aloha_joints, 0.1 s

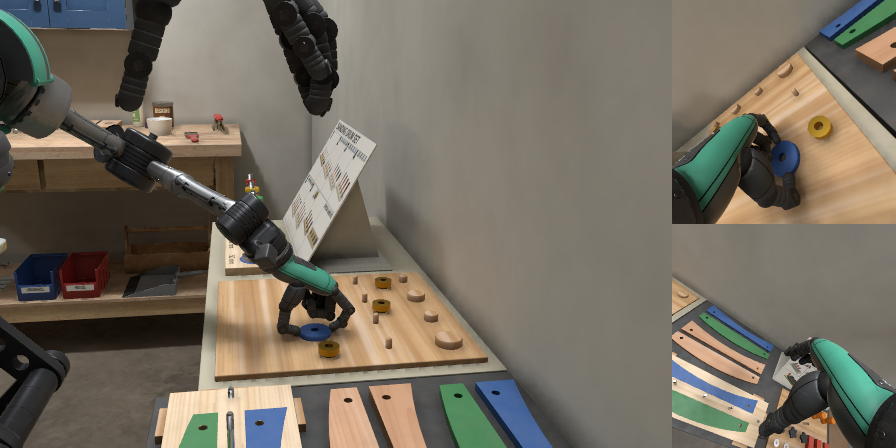R joints 108 88 -66 113 -91 91 -155, 418 -384 414, 0 0 -100, 100 0 0, 96, tips 15 -12 123, 21 106 124, 4 106 125, -13 107 122, -28 104 102. L joints 52 37 -72 100 20 -72 73, 521 112 0, 1 1 -100, -99 -13 -1, 28, tips 16 -17 107, 16 -77 107, 6 -44 66, -9 -40 59, -21 -40 53. Torso joints 288. Base. Camera 439 -808 445, 12 95 -27, 99 -12 1
[0.901, 0.652, -1.261, 1.743, 0.343, -1.263, 1.274, 0.29, 0.016, -0.017, 0.107, 0.016, -0.077, 0.107, 0.006, -0.044, 0.066, -0.009, -0.040, 0.059, -0.021, -0.040, 0.053, 1.882, 1.530, -1.149, 1.972, -1.583, 1.585, -2.704, 1.00, 0.015, -0.012, 0.123, 0.021, 0.106, 0.124, 0.004, 0.106, 0.125, -0.013, 0.107, 0.122, -0.028, 0.104, 0.102, 0.288, 0.000, 0.000, 0.000]

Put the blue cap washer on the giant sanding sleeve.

[0.910, 0.692, -1.241, 1.792, 0.371, -1.283, 1.258, 0.14, 0.016, -0.023, 0.106, 0.017, -0.070, 0.105, 0.006, -0.044, 0.064, -0.010, -0.041, 0.057, -0.021, -0.041, 0.052, 1.883, 1.530, -1.149, 1.973, -1.583, 1.586, -2.703, 1.00, 0.015, -0.012, 0.123, 0.021, 0.106, 0.124, 0.004, 0.106, 0.125, -0.013, 0.107, 0.122, -0.028, 0.104, 0.102, 0.288, 0.000, 0.000, 0.000]
